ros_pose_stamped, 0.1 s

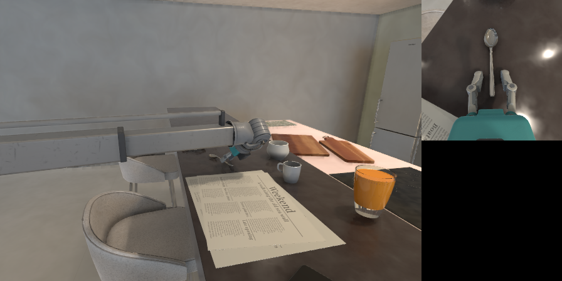R 410 959 21, -72 11 -69, 15 99 0, 32. Camera 933 260 339, -63 73 -27, 75 66 1
pose: {position: {x: 0.4096, y: 0.9589, z: 0.0212}, orientation: {x: -0.069, y: -0.917, z: -0.031, w: 0.393}}
gripper: {position: 0.0318}

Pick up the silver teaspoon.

pose: {position: {x: 0.4100, y: 0.9582, z: 0.0151}, orientation: {x: -0.070, y: -0.925, z: -0.030, w: 0.373}}
